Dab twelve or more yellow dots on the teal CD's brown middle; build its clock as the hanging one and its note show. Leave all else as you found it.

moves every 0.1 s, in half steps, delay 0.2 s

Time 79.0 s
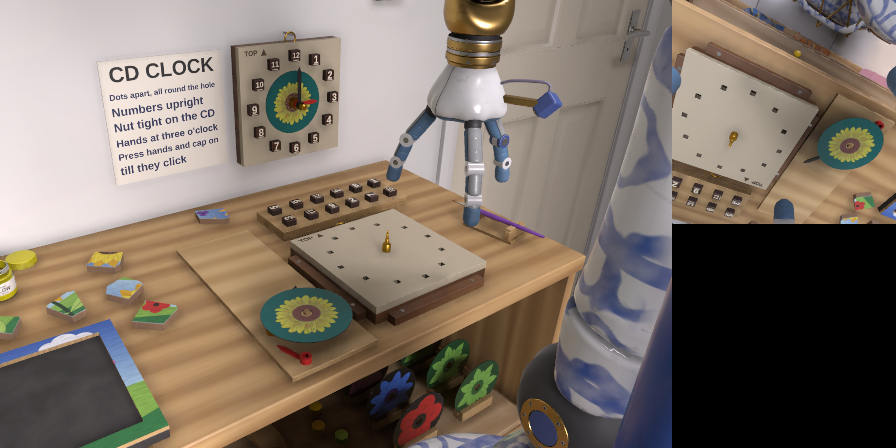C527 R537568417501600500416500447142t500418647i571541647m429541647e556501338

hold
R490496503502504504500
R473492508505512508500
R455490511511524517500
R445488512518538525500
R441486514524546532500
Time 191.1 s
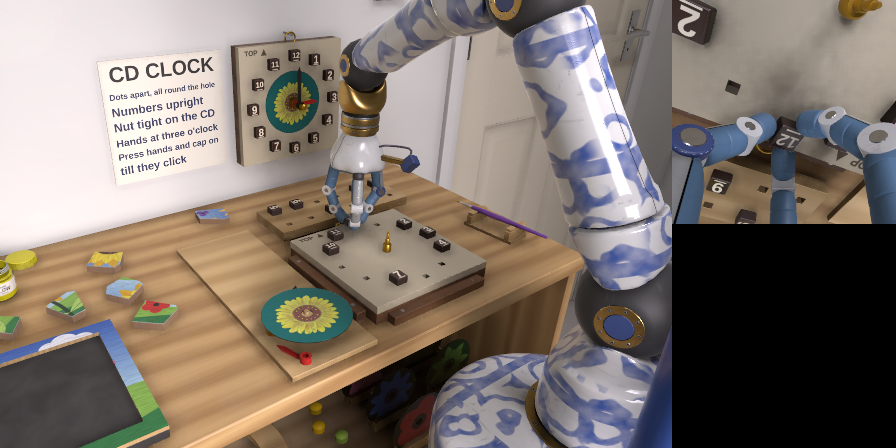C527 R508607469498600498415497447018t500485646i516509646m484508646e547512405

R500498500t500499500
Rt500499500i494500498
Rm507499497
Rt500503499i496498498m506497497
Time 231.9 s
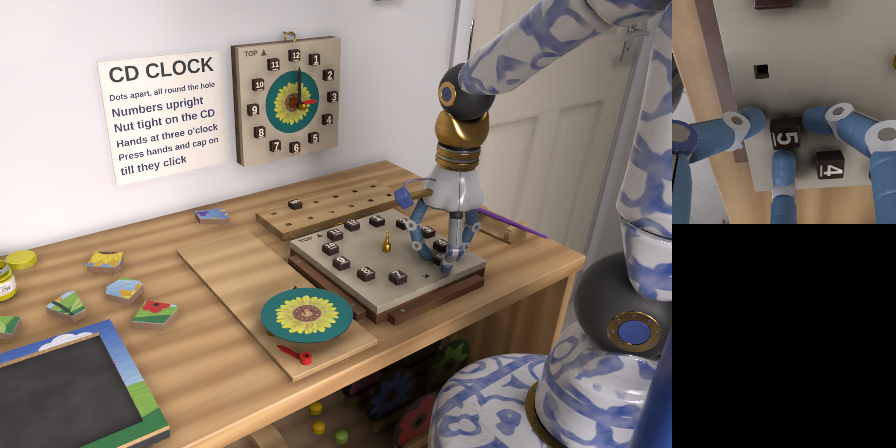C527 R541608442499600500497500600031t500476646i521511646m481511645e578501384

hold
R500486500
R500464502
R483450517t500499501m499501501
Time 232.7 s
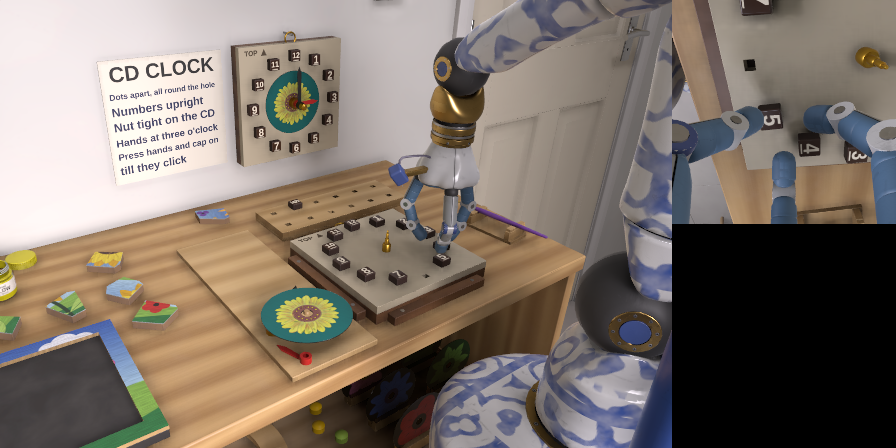C527 R537599445499600500497500600033t500475646i522512646m479512646e578501384

R410504582500496500500
R410502582
R408502584502496502500
R410502584502496502500
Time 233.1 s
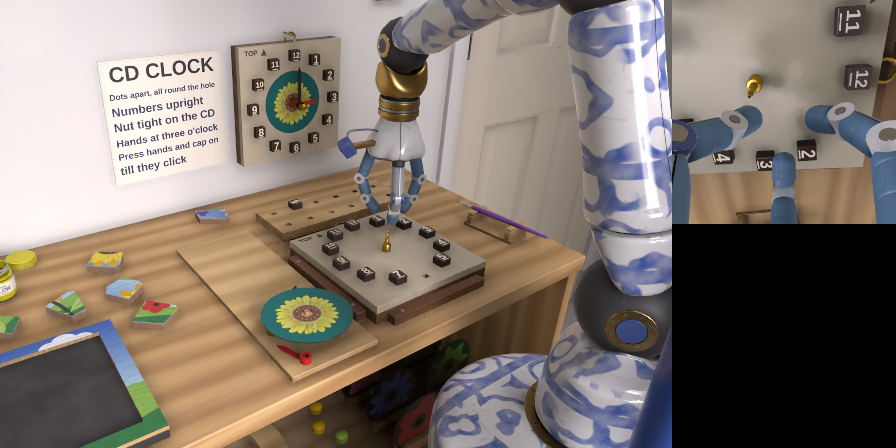C527 R520597461500600499494501600035t500474646i522513647m478512646e555506394

R410502584502496500500
R412504582502496500500
R414504580
R425508571502498502500
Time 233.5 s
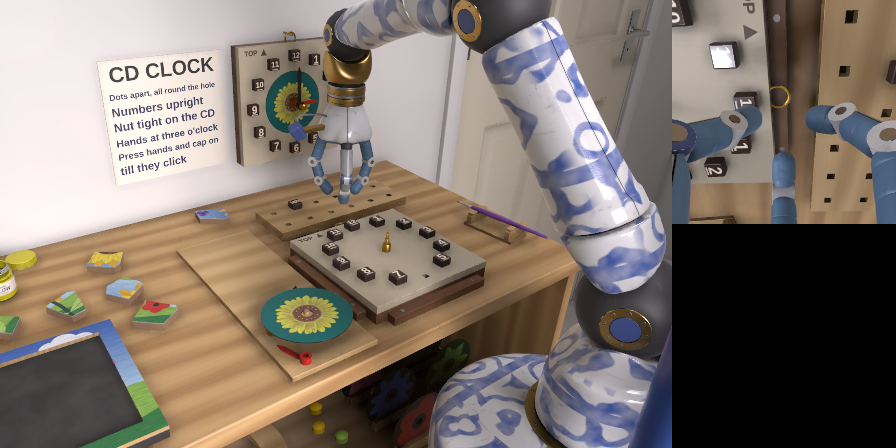C527 R501597478500600499492501600035t500474646i522513647m478512646e537518408

R438518558
R461526537
R483532517
R496526504502500502500
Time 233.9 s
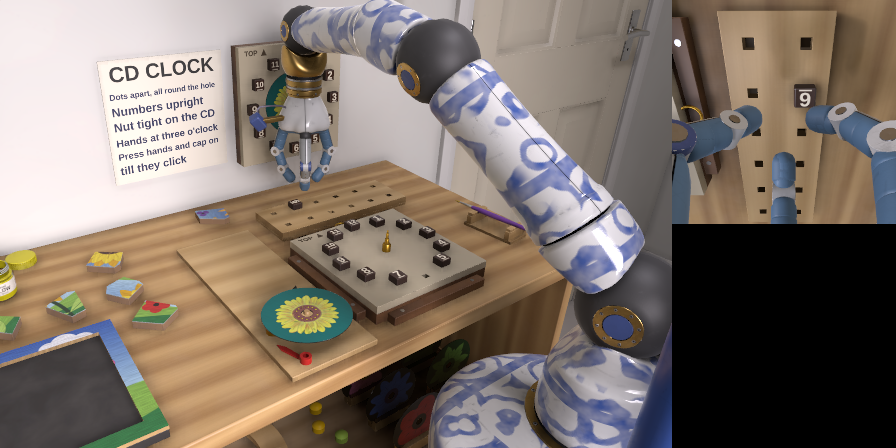C527 R485599492501600499490501599035t500474646i522513647m478512646e527535423

R500512500
hold
hold
R498510498t500501500i499499500m501500500
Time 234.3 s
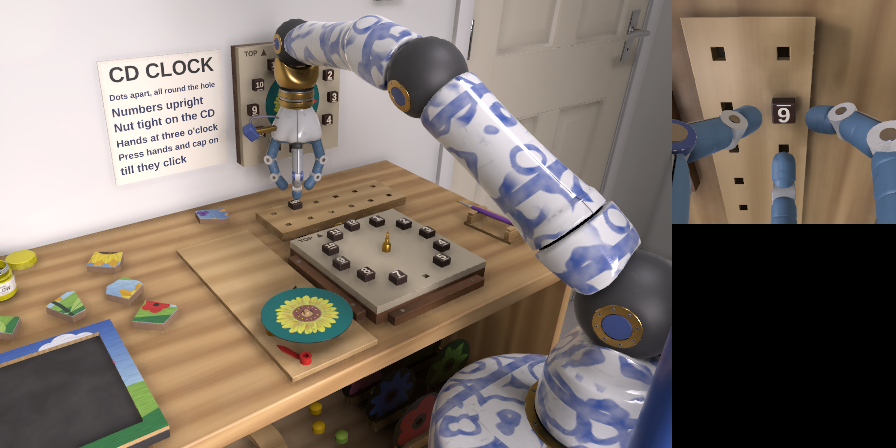C527 R483604495500600500490500599035t500474646i522513647m478512646e526539425

R496520496i500499500m500500501
R496524496
R496524496500498500500
R498522498
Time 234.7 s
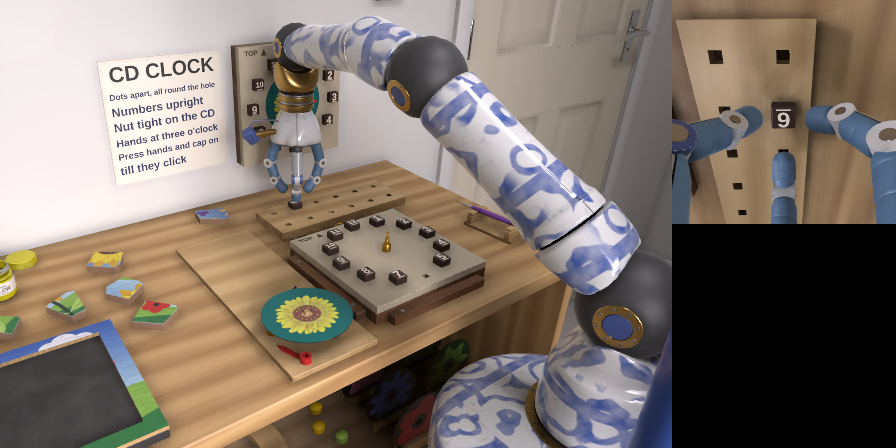C527 R483606494500600500490500599034t500475646i522513646m478513646e525539425

R500520500i500501500
R500512500m500500499
hold
hold
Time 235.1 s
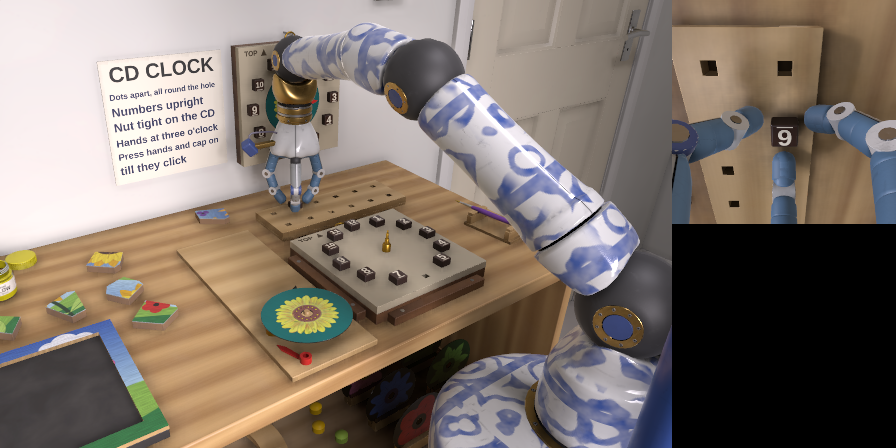C527 R482611494500600500489500599034t500475646i522512646m478513647e525539425

hold
Rt500502500i498498500m502499500
Rt500505500i496497500m504498500
hold
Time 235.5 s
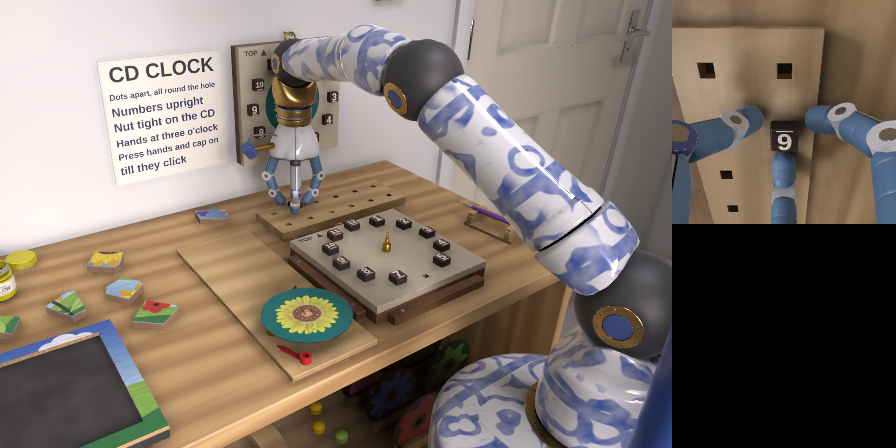C527 R482612494500600500489500599034t500475646i522513647m478513646e524539425

Rt500505500i496498500m504498500
Rt500505500i496498500m504498500
Ri496498500m504498500
Rt500501499i498499499m501499499
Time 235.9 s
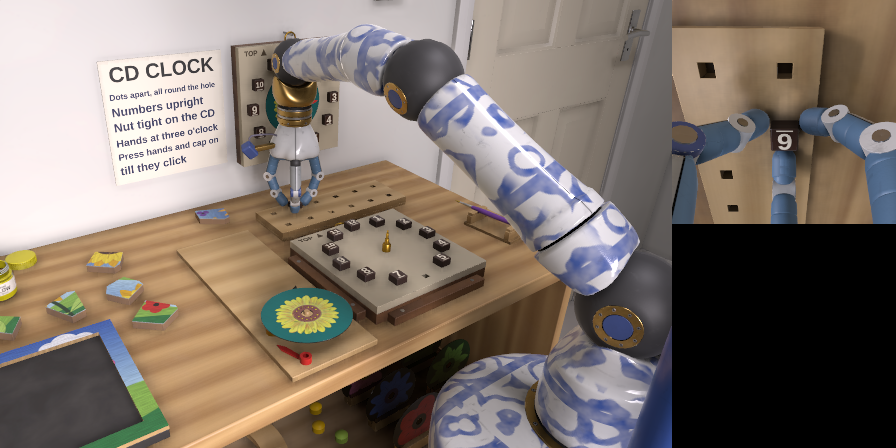C527 R482611494500600500489500599025t500480646i518510647m482511646e524539425

Rt500503498i494497497m505497497
hold
Rt500505498i494496497
hold
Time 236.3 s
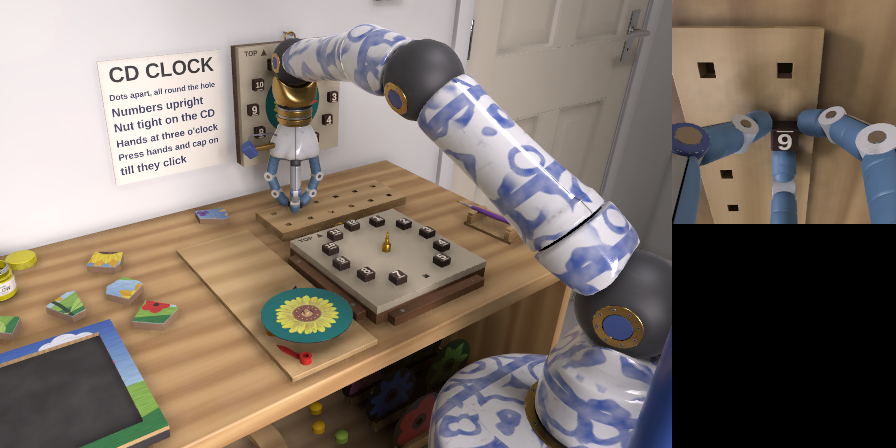C527 R482611494500600500489500599022t500482646i517510647m483510646e524539425

hold
R502496500
R502482500
R502464498
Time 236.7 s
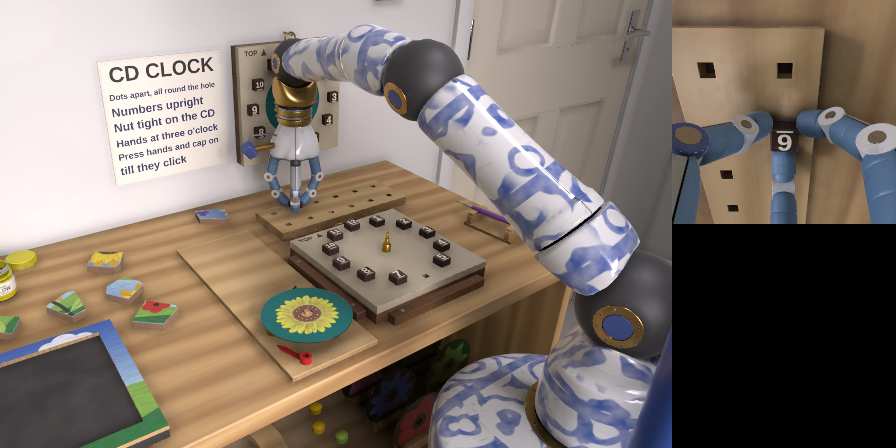C527 R482612494500600500489500599021t500482646i516509646m484509646e524539425

R513442485500490500500e509472481
R526430468500478500500
R548444443500458500500
R563472426500442500500
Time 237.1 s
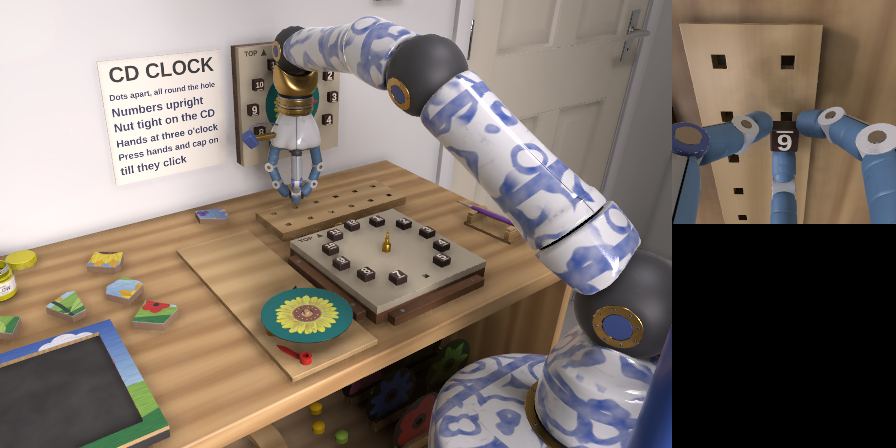C527 R483605493500600500486500599021t500482646i516509646m484509646e526536423

R572488415500434500500
R572494411500432498500
R572496413500430498500
R572496413500430498500
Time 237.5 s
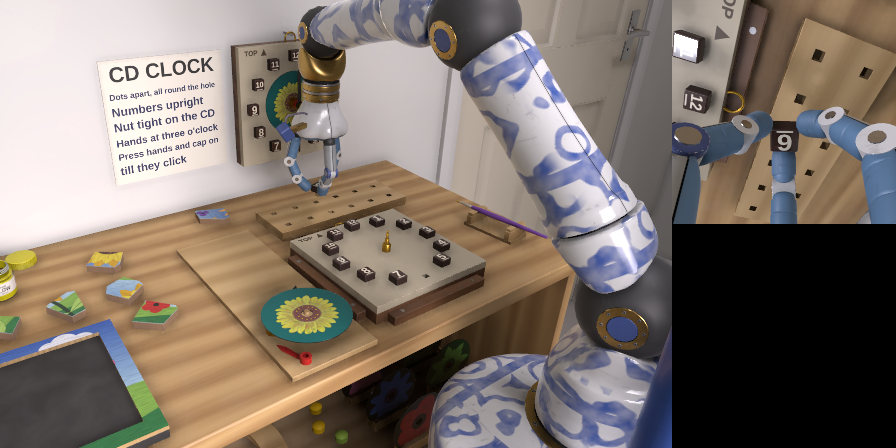C527 R495597479499600500452499588021t500482646i516509646m484509646e536519410

R574496415500432498500
R572498413498432498500
R572496413498430498500
R572496415498430498500
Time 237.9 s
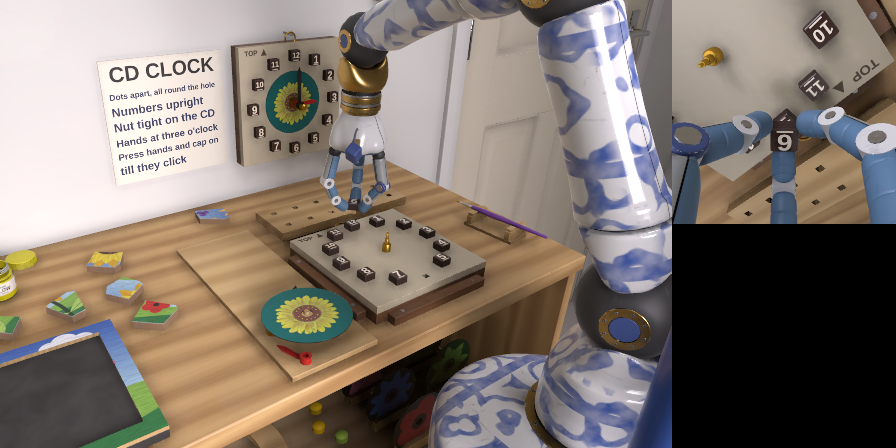C527 R510596461499600501416499554021t500482646i516509646m484509646e554507397

R570496419500436498500
R568500421500442498500
R559506430498458498500
R548512445498476498500
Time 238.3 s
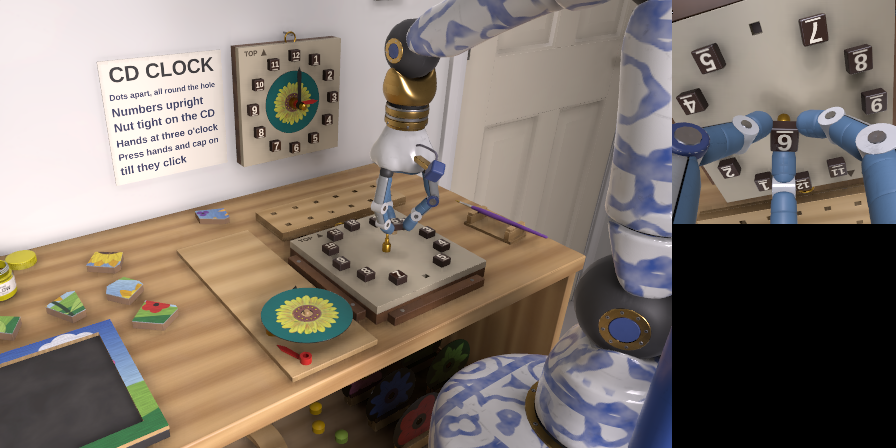C527 R525596444499600501400499509021t500482646i516509646m484509646e572501385

R526522468
R511528489
R500520498
R500508500
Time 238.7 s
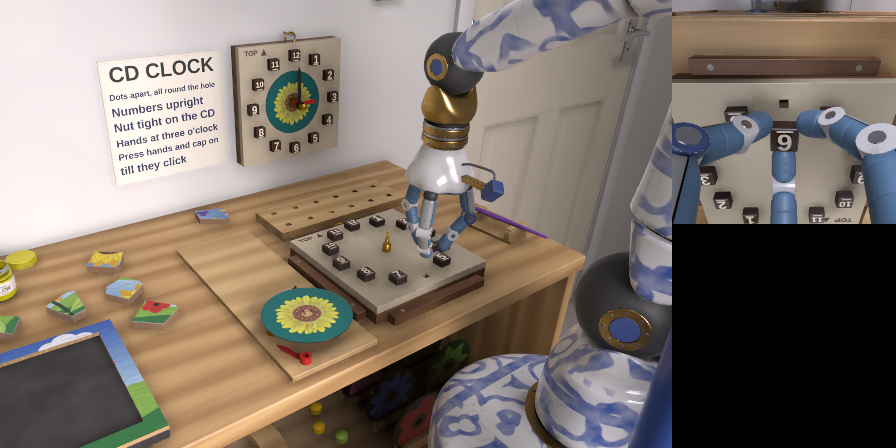C527 R534598432499600501401499489021t500482646i516509646m484509646e585501377

R500500500
hold
hold
hold
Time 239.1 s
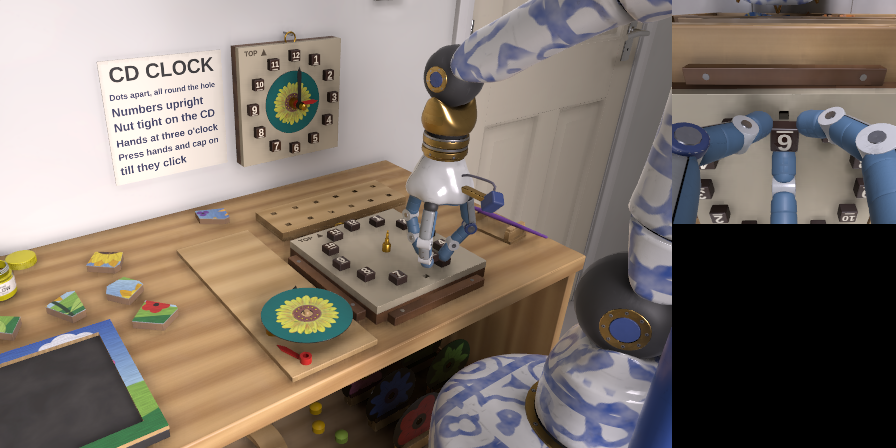C527 R535601432500600500401500489021t500482646i516509646m484509646e583501378

R500502500
R500506502500498500500
R500510502
R500510502498496500500
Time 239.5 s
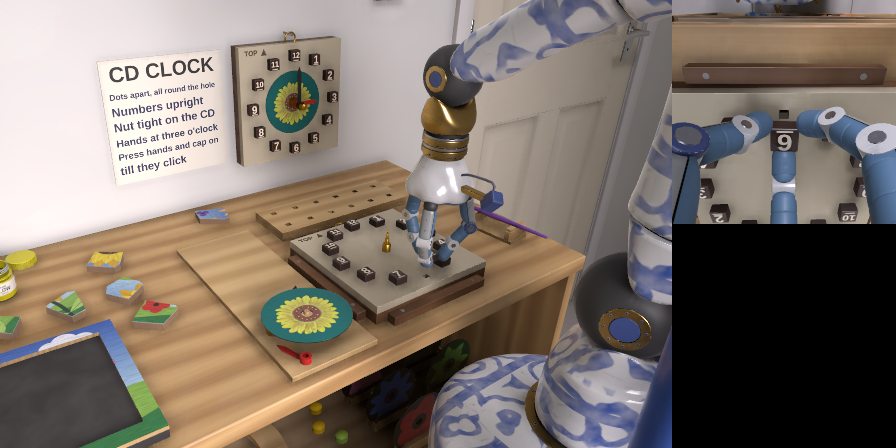C527 R534601432500600500401500489021t500482646i516509646m484509646e583501378

R500510502
R500510502i495495498m505498499
R500512500500498500500
R500512500
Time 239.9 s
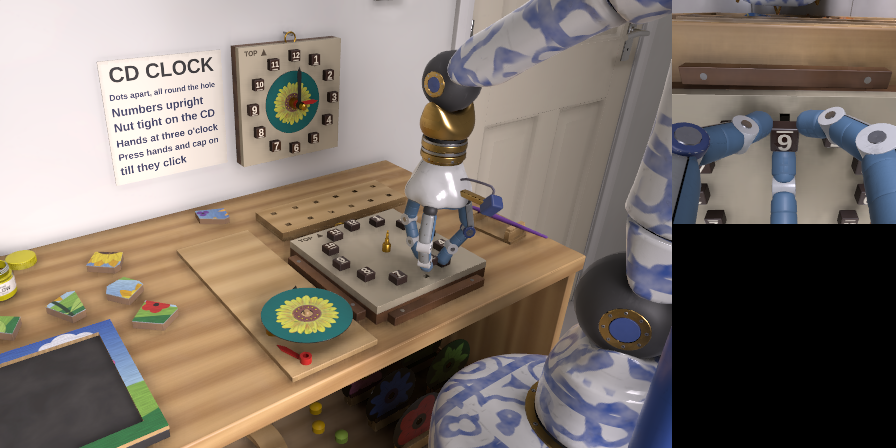C527 R534603433500600499401500487021t500482646i516509646m484509646e581501379

R500512500
R500510500
R500510500
R500512500
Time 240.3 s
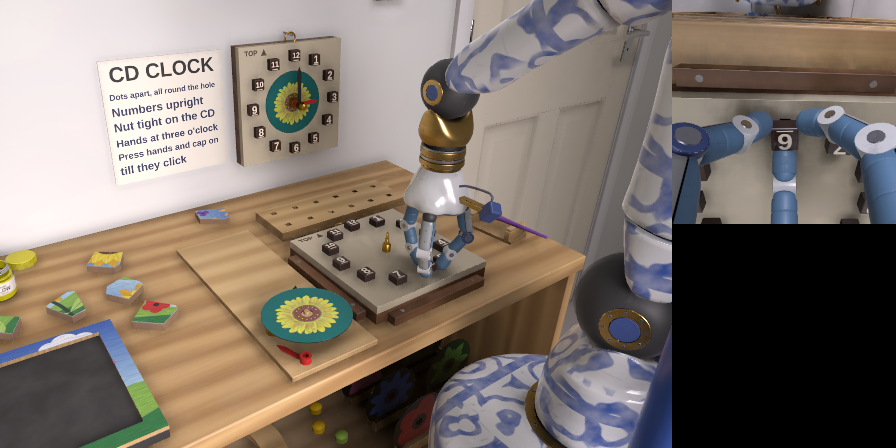C527 R534606433500600499401500486021t500482646i517509647m484510646e580501380

R500512500
R500510500
R500508500
R500500500
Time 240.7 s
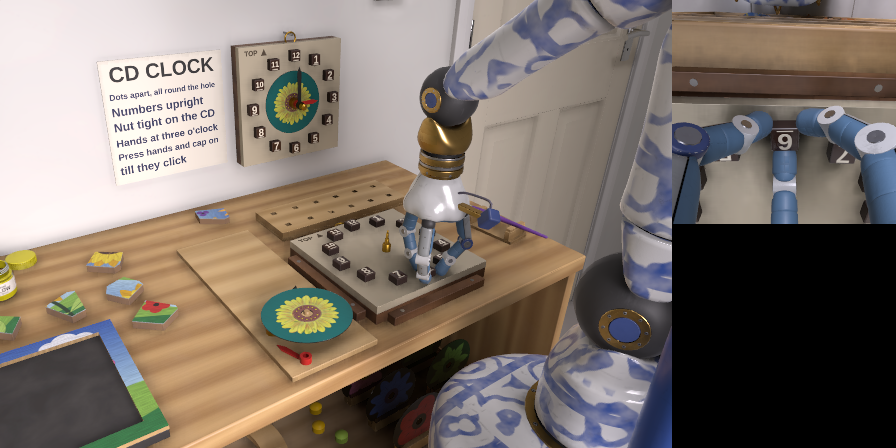C527 R534608433500600499401500486021t500482646i517509647m484510646e579501381

hold
Rt500504499i494497497
hold
hold
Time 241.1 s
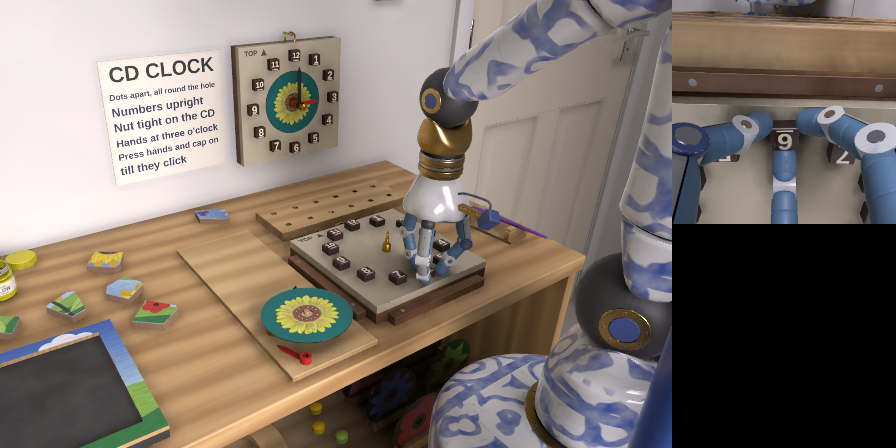C527 R534608433500600499401500486021t500482646i517509647m484510646e579501381

hold
Rt500502499i497498499m502498499
Rt500499500i500499500m501500500
Ri501500500m499501500
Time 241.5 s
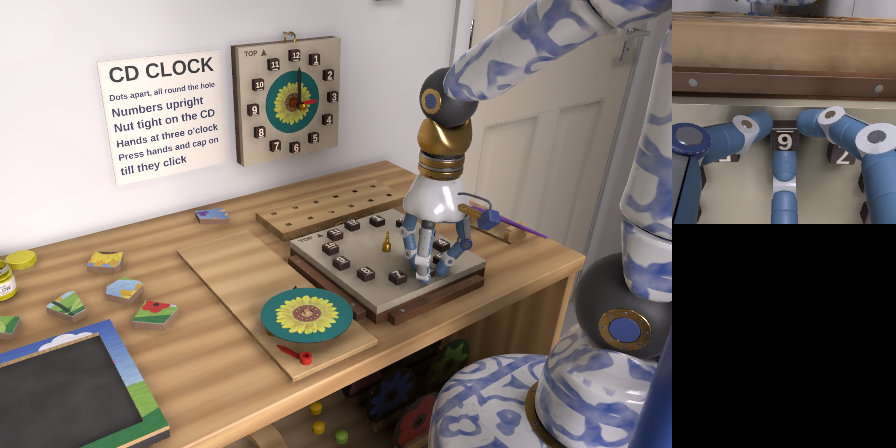C527 R534608433500600499401500486021t500482646i517509646m484510646e579501381

R502500500t500498500i501501500m498501500
Rt500498500i502501500m498501500
Rt500497500i503501500m497502500
Rt500494500i506503500m494503500
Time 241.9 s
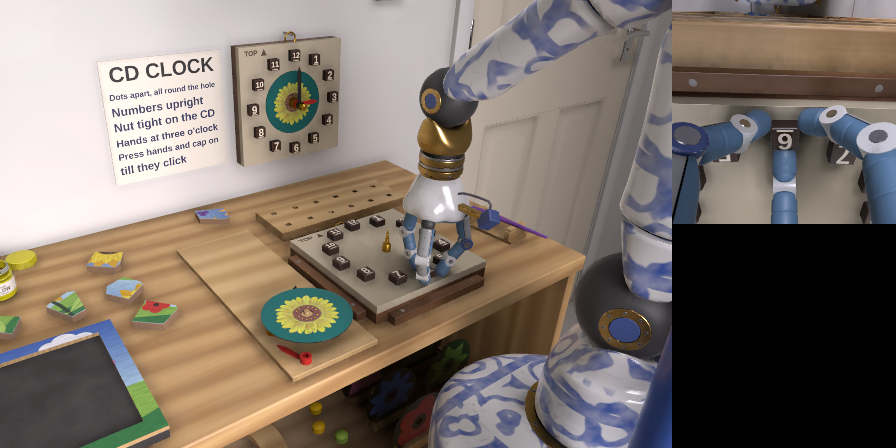C527 R534608433500600499401500486023t500481647i518510647m483510647e579501381

Rt500494500i504503500m494503500
Rt500494500m496502500
Rt500498500
hold
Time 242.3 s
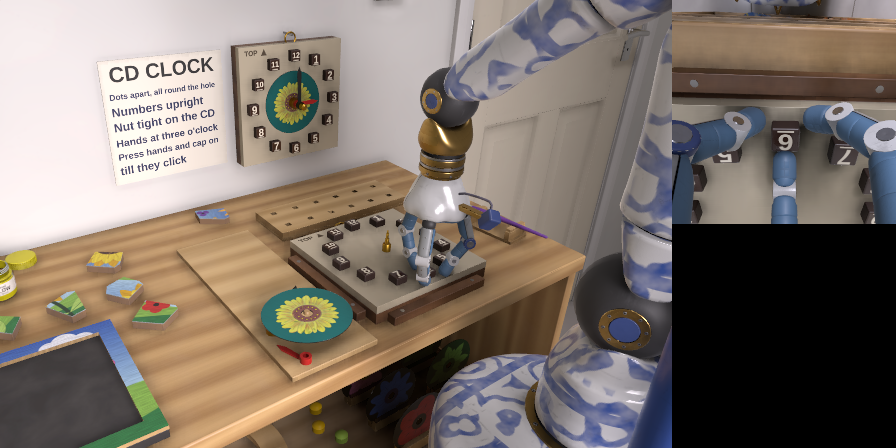C527 R534608433500600499401500486034t500476646i522512647m479513646e579501381

hold
R500490500
R498472500
R487454491500502500500
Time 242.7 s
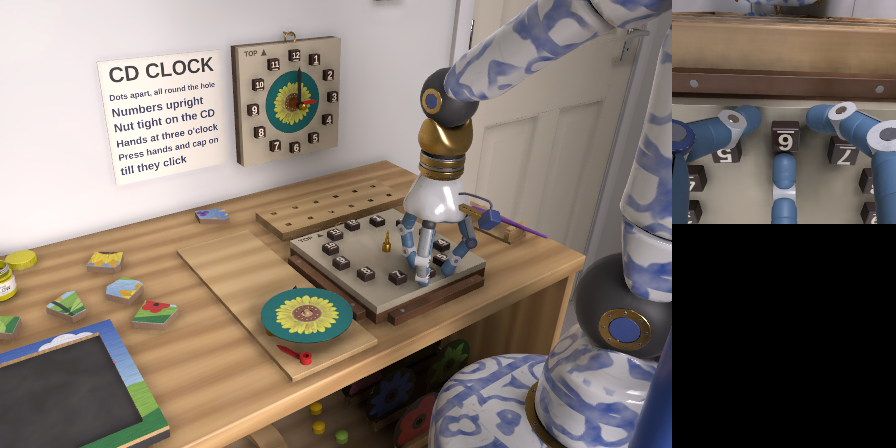C527 R534608433500600499401500486037t500474646i523513647m477513646e579501381

R466446477500506500500
R442456464500512500500
R423476450500516500500
R410492443500518500500
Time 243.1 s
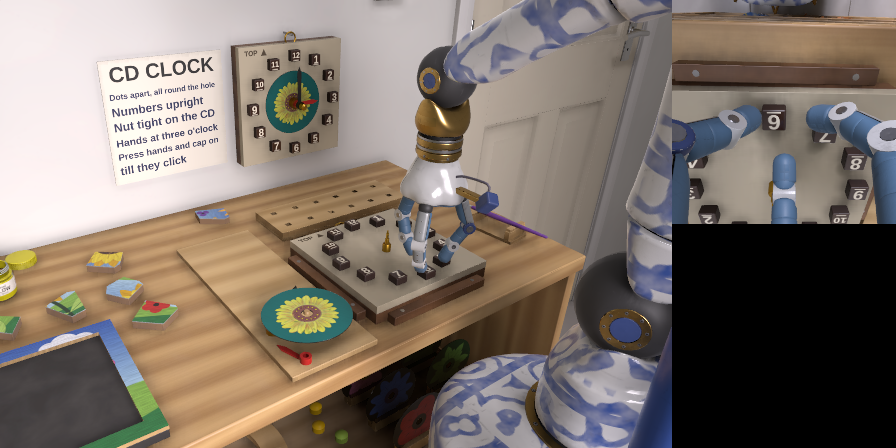C527 R531600431500600499401500488037t500474646i523513647m477514646e582501378

R408498441500518500500
R410500441500518500500
R416500446498516502500
R423502452498514502500
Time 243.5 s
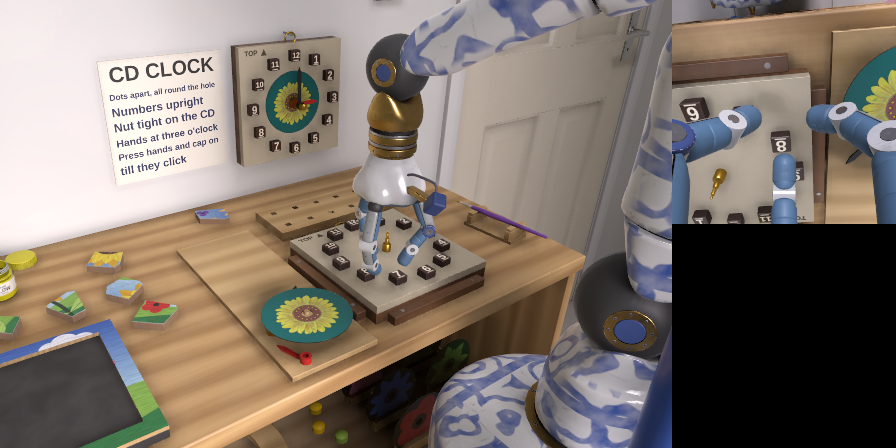C527 R514597420501600500400501500037t500474646i523513647m477514646e577501380

R435504459500512502500
R452508469500508502500
R466512477
R479510488
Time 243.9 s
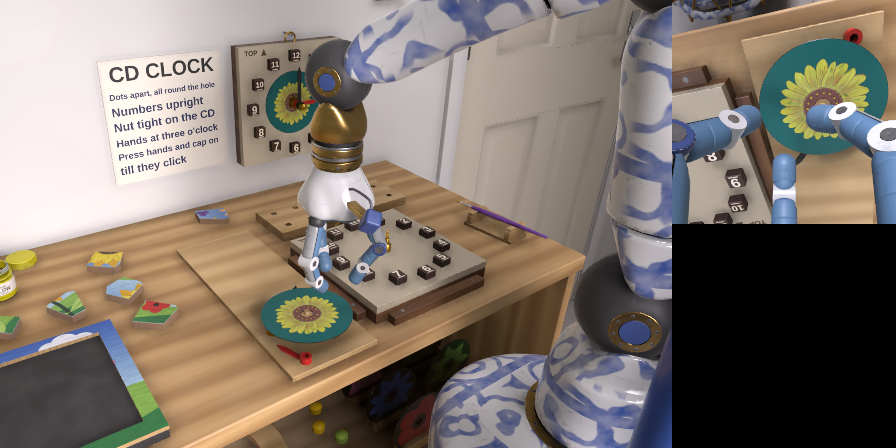C527 R498597410501600500401501510037t500474646i523513647m477514646e567502382

hold
hold
hold
R500500500t500497501i502501501m498501501
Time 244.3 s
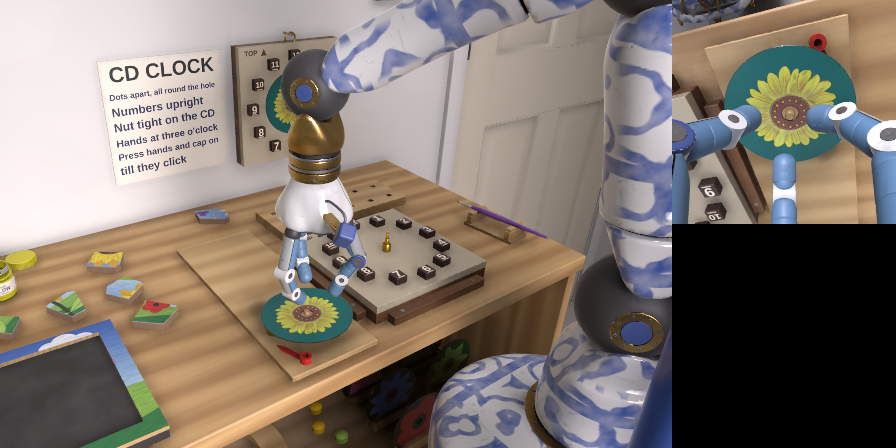C527 R493599406500600500401500512037t500474646i523513647m477514646e563502383

Rt500484505i514508504m486507505
Rt500468505i531518504m469517505
Rt500453500i541524500m459524500
Ri536521496m465521496
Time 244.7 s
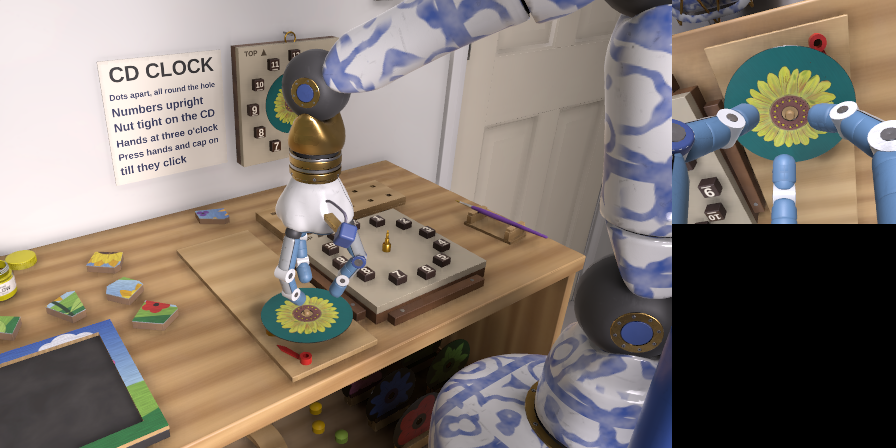C527 R493599406500600500401500512045t500469648i526515648m474515648e563502383

Rt500475495
hold
Rm497502498
Rt500499499
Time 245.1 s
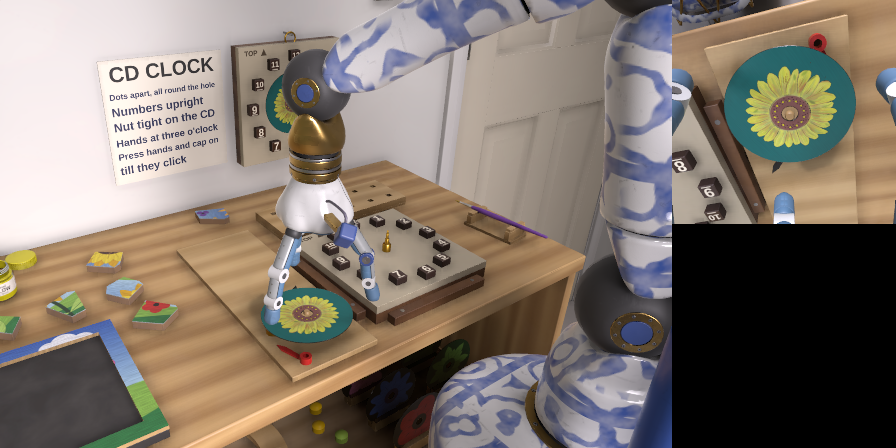C527 R493599406500600500401500512140t500423648i568539648m432539648e563502383

hold
R498506500t500506500i496497500m504498500
R496518502m504497500
R494528504t500505500m504497500
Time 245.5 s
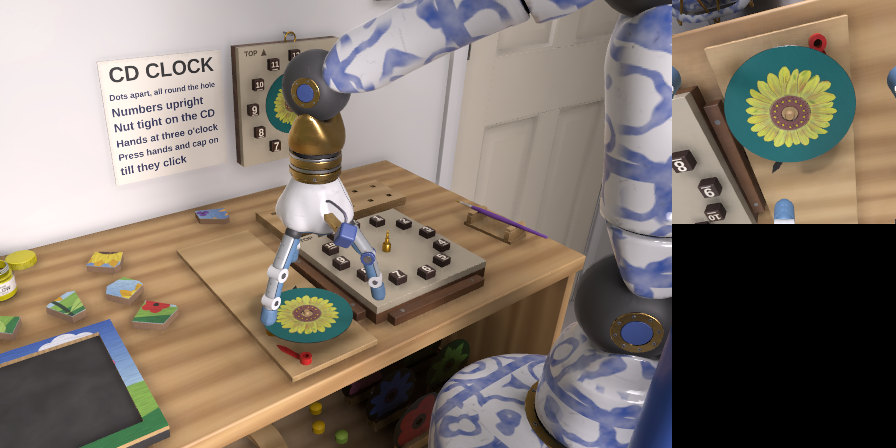C527 R493599406500600500401500512142t500418647i571541647m429541647e563502383

R496532504t500503500i497499500m503498500
R496532504t500503500i497499500m504498500
R496532504
R498528502t500499500i499500500m501499500
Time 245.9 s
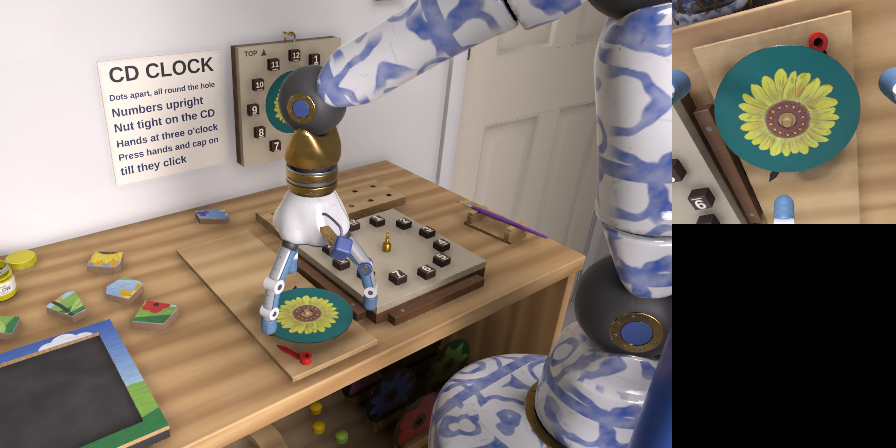C527 R492604407500600500401500512135t500425647i566538647m435538647e560503384

R500524500t500503501i495497501m505497501
R500516500t500500499i501500500m499500500
Rt500503501i497498501m504498501
R500502500t500500499i501500499m498501499
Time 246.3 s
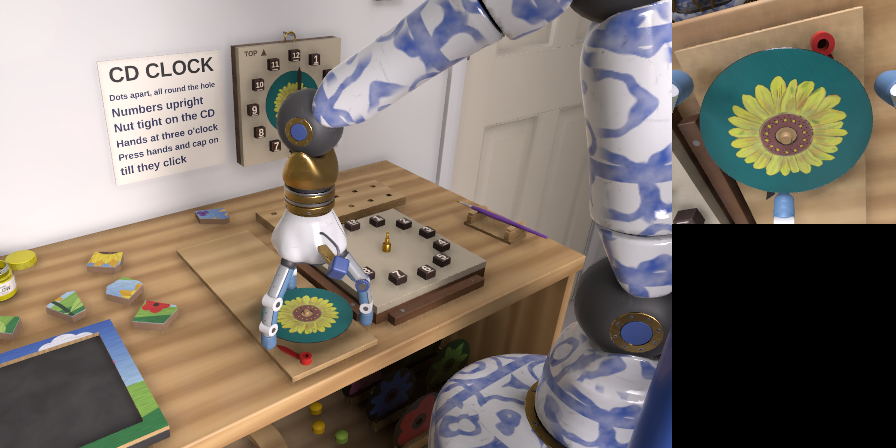C527 R491610407500600500401500512130t500426647i563537647m438536647e557504385

Rt500502500i498499500m502499500
Rt500504501i496498501m505497501
Rt500504499i498499499m503498499
Rt500504499m502499499
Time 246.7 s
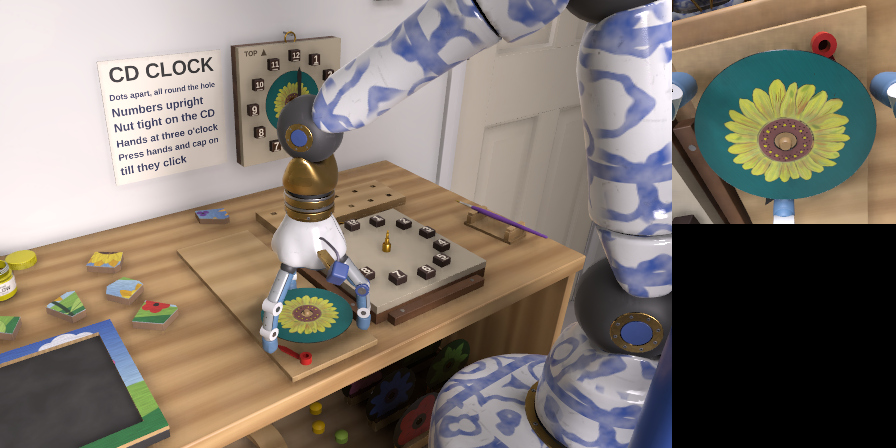C527 R491611407500600500401500512126t500429647i562536648m439535647e556504385

Ri499500499m501499499
Rt500502500i498498499
Rt500500501i497498501m503498501
Rt500501500i497498500m504498500
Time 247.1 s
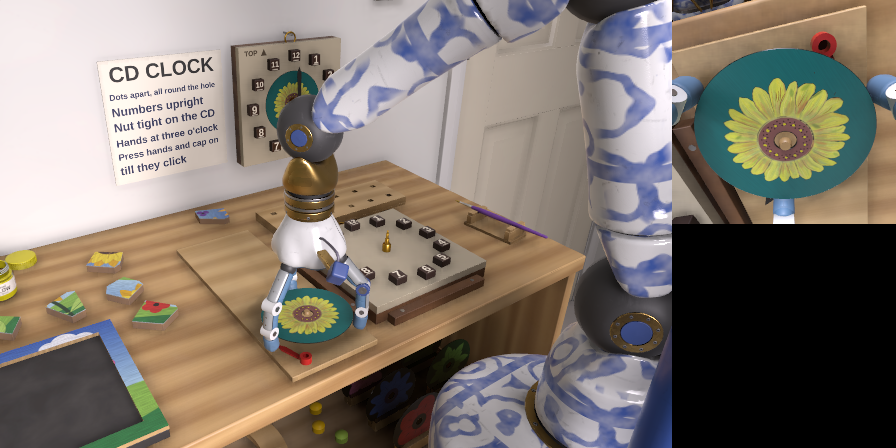C527 R491611407500600500401500512118t500434646i559534647m443533647e556504385

hold
Rt500502500
hold
hold
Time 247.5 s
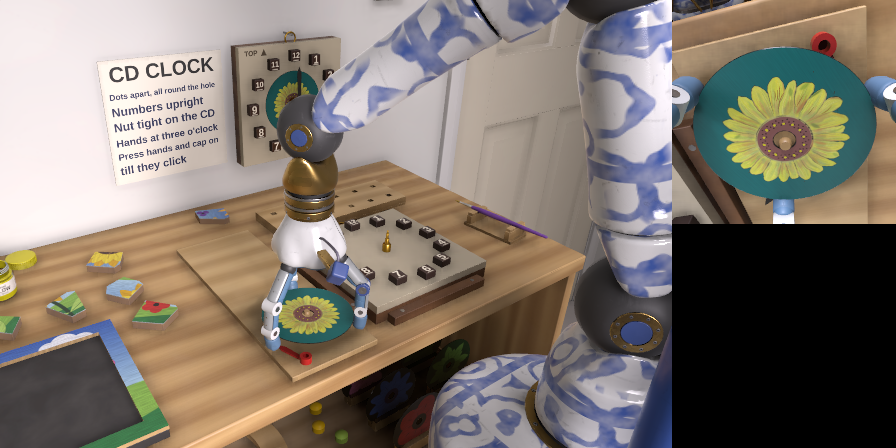C527 R491611407500600500401500512114t500434646i557533647m445531647e556504385

hold
hold
R500488500
R500468500
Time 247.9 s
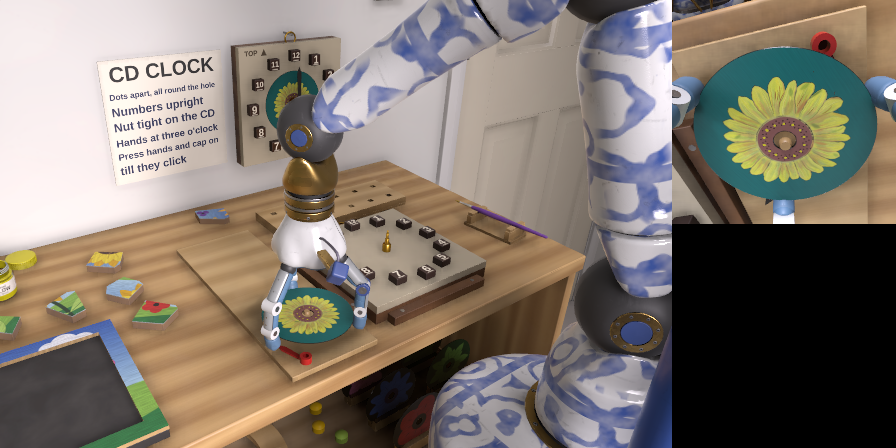C527 R491611407500600500401500512114t500434647i557533647m445531647e556504385

R505446508
R516434525500502500500
R531444548
R545470569
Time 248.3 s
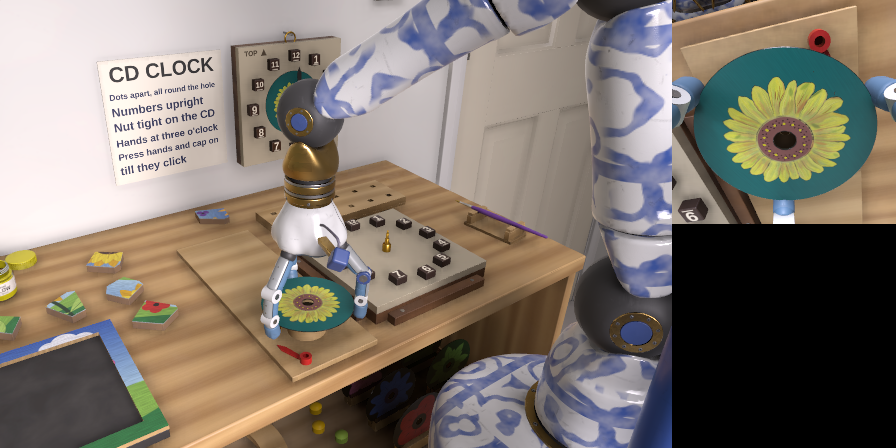C527 R491605408500600500401500512114t500434647i557533647m445532647e559503384

R556492582500502498500
R560498586
R558500586
R558500588502502500500
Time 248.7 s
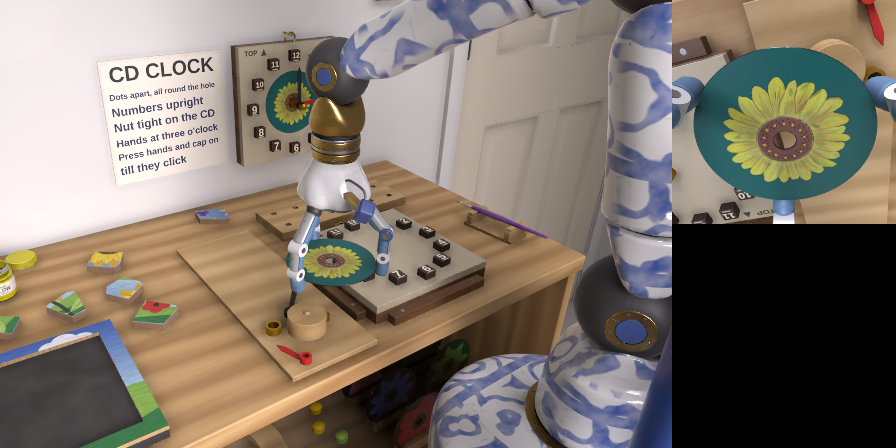C527 R500598421500600500401500513114t500434647i557533647m445532647e566502384

R558500588502504500500
R558500586
R551510576
R536528555
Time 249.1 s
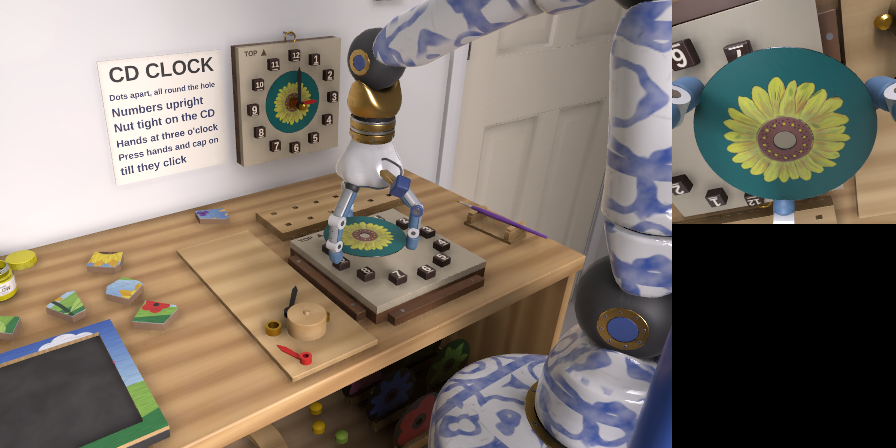C527 R512598439499600500401500515114t500434647i557533647m445532647e567502387

R522540532502502498500
R509540513
R502528502
R500512498500500500500
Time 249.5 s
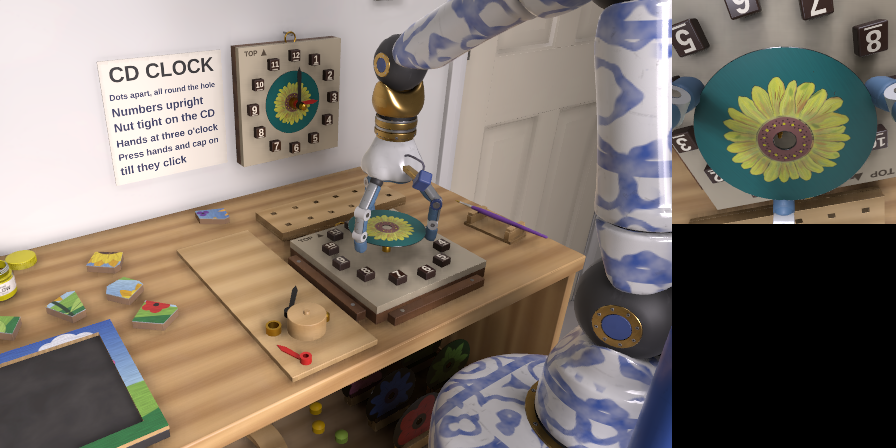C527 R521603451500600500401500515114t500434647i557533647m445532647e564503392

hold
hold
hold
R500502502
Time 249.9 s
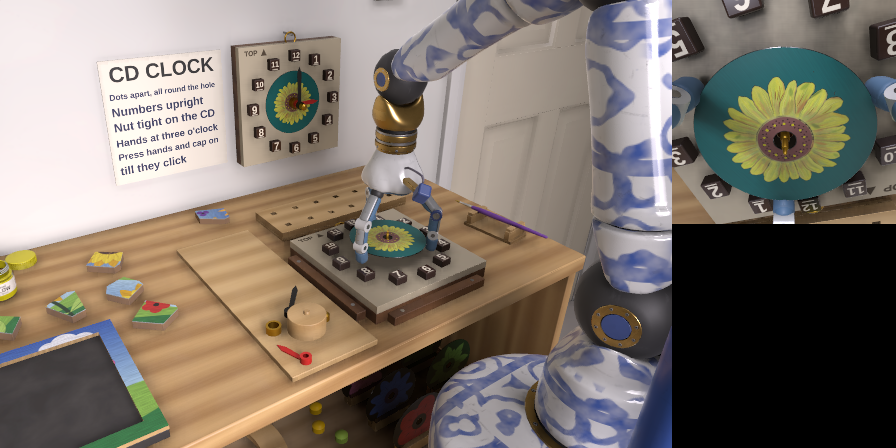C527 R521606451500600500401500516114t500434647i557533647m445532647e563504393

R500504504
R498506504
R500508502
R500508500
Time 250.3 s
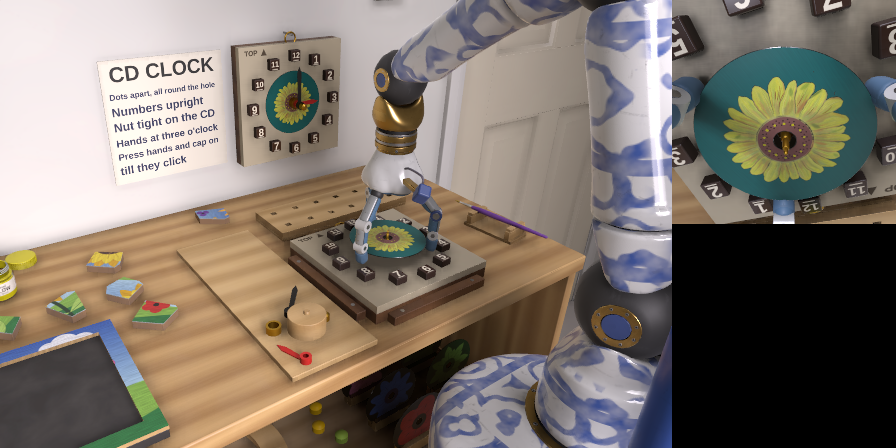C527 R521607451500600500401500516114t500434647i557533647m445532647e562504394

R500506500
R500504500
hold
R500500500t500501500i499499500m501499500
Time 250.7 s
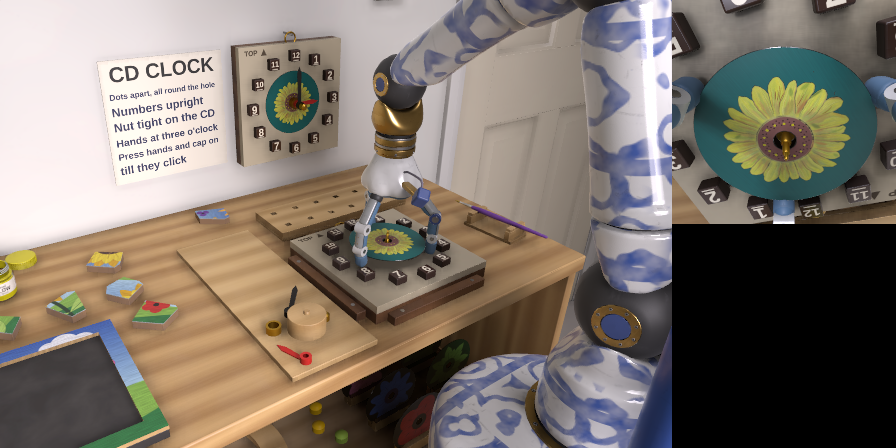C527 R521608452500600500401500516114t500434647i557533647m445532647e561504394

hold
hold
hold
hold
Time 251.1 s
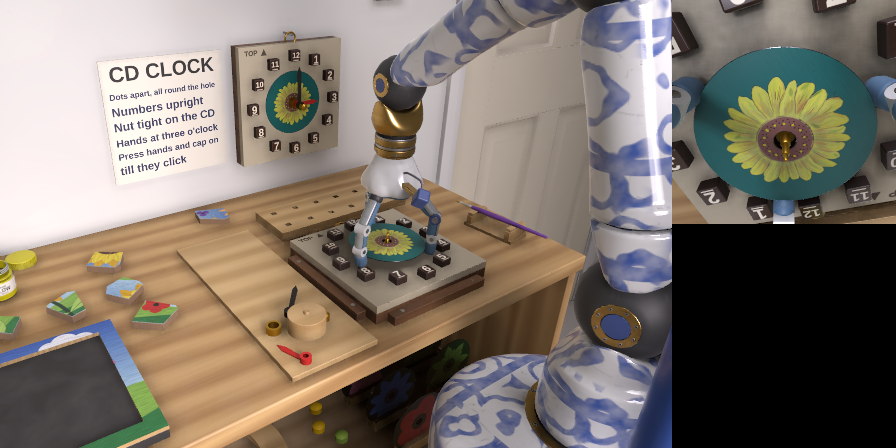C527 R521608452500600500401500516114t500434647i557533647m445531646e561504394

Rm501499501
hold
hold
Rt500501500i499500500m501500500
